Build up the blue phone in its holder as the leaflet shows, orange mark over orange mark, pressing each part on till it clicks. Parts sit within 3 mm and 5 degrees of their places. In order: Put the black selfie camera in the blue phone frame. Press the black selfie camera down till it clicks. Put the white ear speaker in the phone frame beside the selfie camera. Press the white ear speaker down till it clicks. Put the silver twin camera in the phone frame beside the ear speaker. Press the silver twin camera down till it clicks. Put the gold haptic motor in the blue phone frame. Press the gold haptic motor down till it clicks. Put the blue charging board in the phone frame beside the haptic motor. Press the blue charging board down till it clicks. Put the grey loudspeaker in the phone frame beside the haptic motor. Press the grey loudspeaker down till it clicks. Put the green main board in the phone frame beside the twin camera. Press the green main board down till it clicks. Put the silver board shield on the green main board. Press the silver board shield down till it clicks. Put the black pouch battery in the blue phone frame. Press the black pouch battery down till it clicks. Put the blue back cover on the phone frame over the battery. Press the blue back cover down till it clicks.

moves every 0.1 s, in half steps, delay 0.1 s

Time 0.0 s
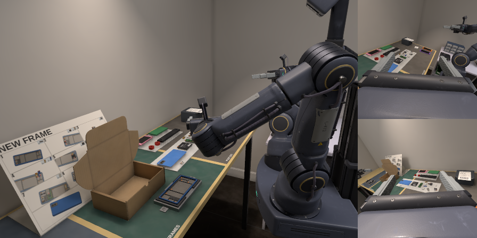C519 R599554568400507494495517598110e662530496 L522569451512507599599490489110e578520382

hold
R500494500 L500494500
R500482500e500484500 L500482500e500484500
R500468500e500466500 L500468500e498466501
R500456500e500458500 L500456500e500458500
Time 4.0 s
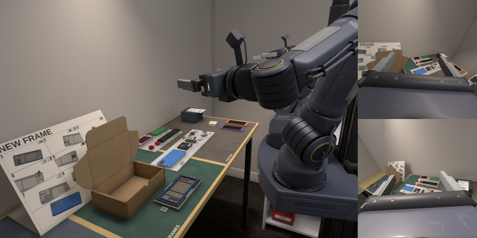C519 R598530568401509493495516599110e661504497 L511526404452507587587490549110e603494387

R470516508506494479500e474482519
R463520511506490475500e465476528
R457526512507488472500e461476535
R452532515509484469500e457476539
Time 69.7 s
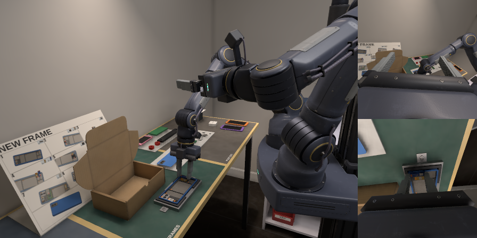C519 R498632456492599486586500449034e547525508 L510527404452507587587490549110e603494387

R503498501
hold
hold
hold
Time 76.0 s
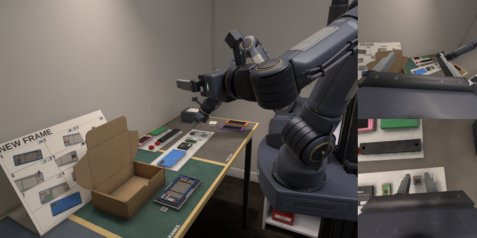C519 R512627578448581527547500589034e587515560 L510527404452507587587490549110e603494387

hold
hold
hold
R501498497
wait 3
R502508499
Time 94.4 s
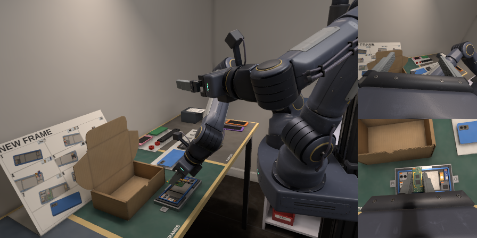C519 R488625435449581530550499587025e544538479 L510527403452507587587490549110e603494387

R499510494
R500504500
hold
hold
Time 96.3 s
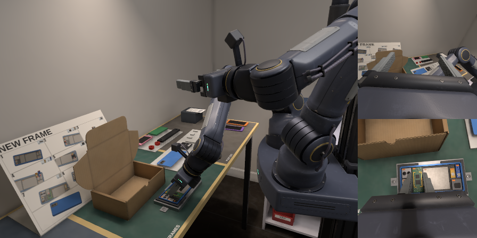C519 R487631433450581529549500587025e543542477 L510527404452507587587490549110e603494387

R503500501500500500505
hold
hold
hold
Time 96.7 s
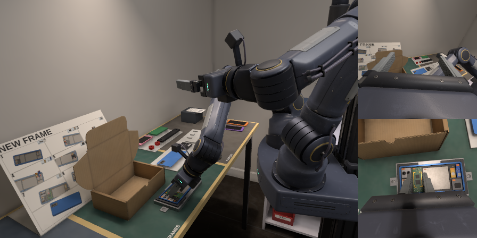C519 R487632433450581529549500587025e543542477 L510527404452507587587490549110e603494387

hold
R501498502
R501496502
R501492502
R503486501
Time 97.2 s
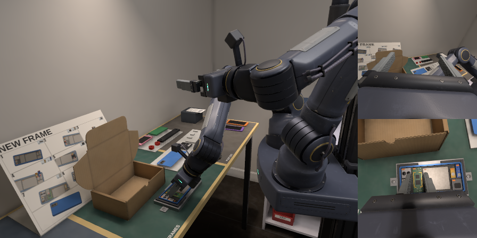C519 R487631433450581529549500587030e543542477 L510527404452507587587490549110e603494387

hold
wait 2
R501498502500500500477
hold
hold
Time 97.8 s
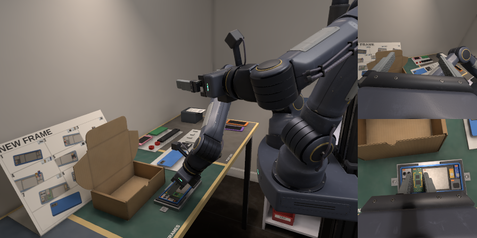C519 R487630433450581529549499587030e543541478 L510527404452507587587490549110e603494387

hold
hold
hold
R503498501500500500495
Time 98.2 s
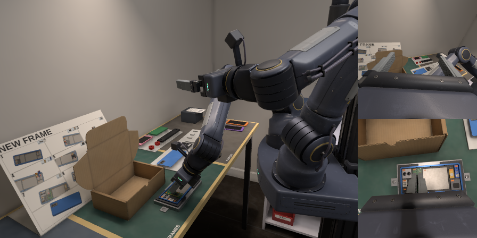C519 R487630433450581529549499587004e543541478 L510527404452507587587490549110e603494387

hold
hold
R503504501
R503510501
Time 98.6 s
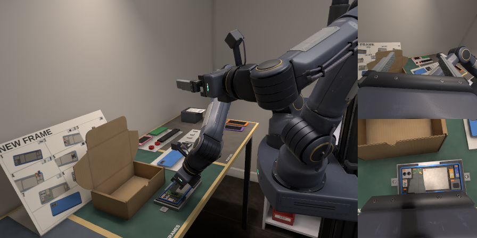C519 R487630433450582529549499587000e543541477 L510527404452507587587490549110e603494387

R501514502
R501514502
R504516503
R504520503
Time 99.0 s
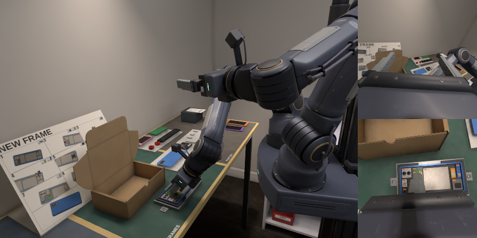C519 R487632433449581529550500587000e543542477 L511527404452507587587490549110e603494387

R504522503
hold
R502516504
R502508504
R502504504
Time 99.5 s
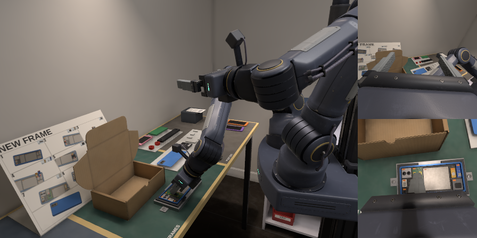C519 R487632433449581530550500587000e543542477 L511527404452507587587490549110e603494387

R504502503
hold
hold
R504508503
R504514503
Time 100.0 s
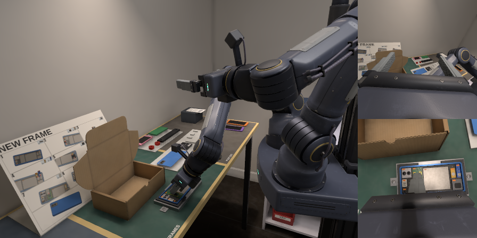C519 R487632433449581529549500587000e543542477 L510527404452507587587490549110e603494387

R504520503
R504526503
R504528503
hold
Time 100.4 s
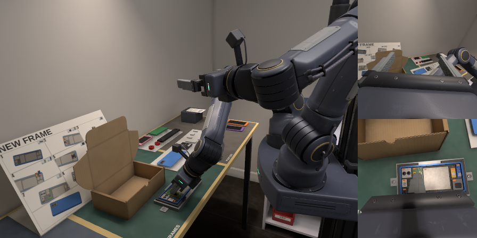C519 R487632433448580530550500587000e543543476 L511527404452507587587490549110e603494387

R502518504
R502510504
R502504504
R501500502
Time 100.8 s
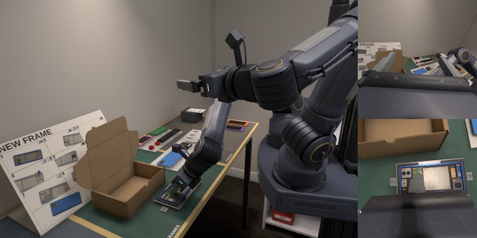C519 R487632433449581530549499587000e543542477 L510527403452507587587490549110e603494387

hold
hold
hold
R503486505
R506470513498498501527
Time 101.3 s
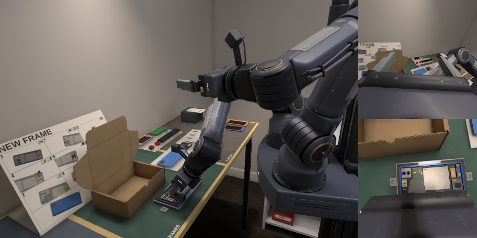C519 R487632433450581529549499587000e543542477 L510527404452507587587490549110e603494387

R511458528498496501500
R517454548500494500500
R523456575500490500500
R530462597500486500500
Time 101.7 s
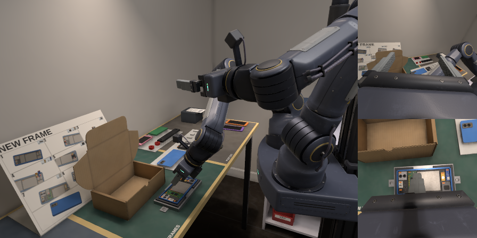C519 R490623441449581527546500589007e545531489 L510527404452507587587490549110e603494387

R535470612500484500500
R537480613500484500500
R537486613500482500500e538454601
R537490611502484499500e543462597
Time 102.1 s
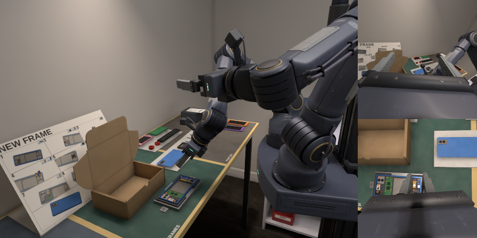C519 R498617467445581519533500594027e552518511 L510527404452507587587490549110e603494387

R537494616502484499500
R536496616500484500500
R536498616500482500500
R536502614500482500500
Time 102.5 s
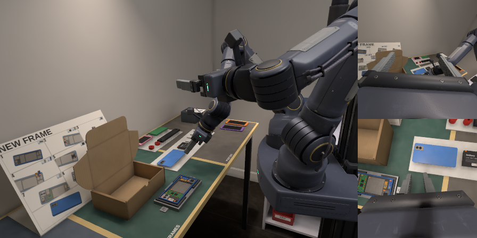C519 R504616489443581513522500598027e566510531 L510527404452507587587490549110e603494387

R536504609500484500500
R536504609500484500500
R536506614500484500500
R535508612500484500500
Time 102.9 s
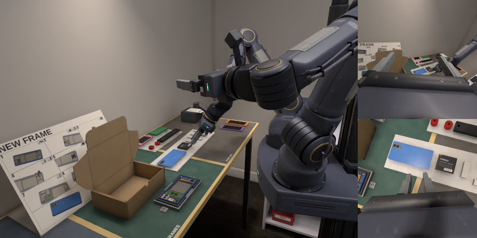C519 R512617514442581505509500600027e582507545 L510527404452507587587490549110e603494387

R535510612500484500500
R536512614500484500500
R536514614501484502500
R536516609501484502500
